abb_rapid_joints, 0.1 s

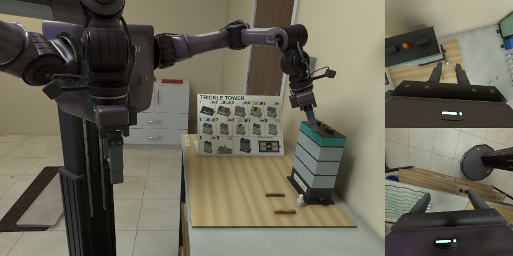R joints 146 58 -129 126 -83 28 -89, 384 -260 334, 0 0 -100, -85 52 0, 94. L joints 113 56 -108 92 -77 -7 144, 598 354 304, 38 14 -91, 35 -94 0, 34. Torso joints 853. Base. Camera 781 -568 584, -54 77 -34, 81 59 5
T_ROB_R: MoveAbsJ [146.2,57.8,-129.1,125.9,-83.0,27.9,-88.6], vmax, fine, tool0;
T_ROB_R: g_MoveTo 94.2;
T_ROB_L: MoveAbsJ [112.8,56.1,-107.9,91.7,-76.7,-7.4,144.4], vmax, fine, tool0;
T_ROB_L: g_MoveTo 34.1;
Set_torso [852.6];
Set_base [0.0,0.0,0.0];

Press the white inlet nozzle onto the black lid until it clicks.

T_ROB_R: MoveAbsJ [146.2,57.8,-129.1,126.0,-83.0,28.0,-88.5], vmax, fine, tool0;
T_ROB_L: MoveAbsJ [108.1,55.9,-111.8,92.4,-69.8,-10.9,146.8], vmax, fine, tool0;
